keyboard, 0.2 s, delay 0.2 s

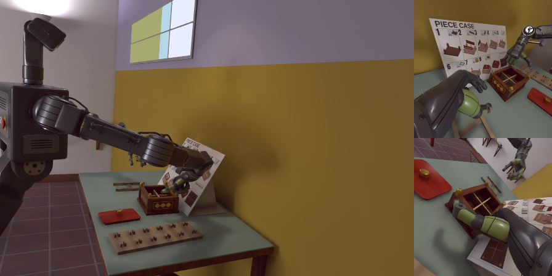R -72 472 1275, -1 100 4, -69 -4 73, 0, tips 105 45 65, 20 36 71, 5 37 71, -10 40 66, -22 39 60. L -309 396 1519, 11 70 -70, -99 3 -13, 34, tips 15 -22 125, 23 -71 126, 6 -71 126, -10 -40 66, -22 -39 60. Base. Camera 535, 1 15 99, 100 -10 0

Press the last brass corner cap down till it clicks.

R> index 0 -1 -3 middle 1 -1 -3
